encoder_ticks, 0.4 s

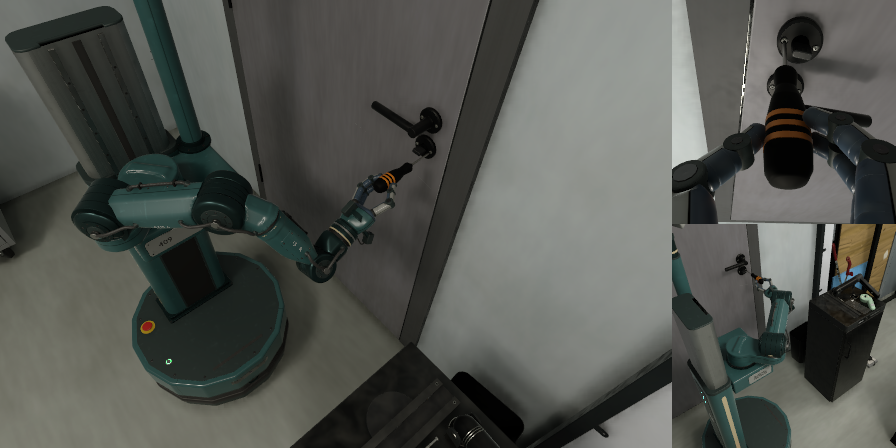R joints 50 -94 70 75 -49 -85 -80, 411 377 941, -10 94 32, -96 -1 -28, 22, tips 0 -17 120, 10 19 123, -10 20 123. Torso joints 565. Camera 839 -127 1594, -49 41 -77, 64 77 0
2617,980,2841,2896,1492,1078,1140,22,0,-17,120,10,19,123,-10,20,123,565

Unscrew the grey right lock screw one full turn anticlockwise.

2599,1012,2857,2819,1410,1100,1004,7,0,4,111,10,0,115,-10,-1,115,565
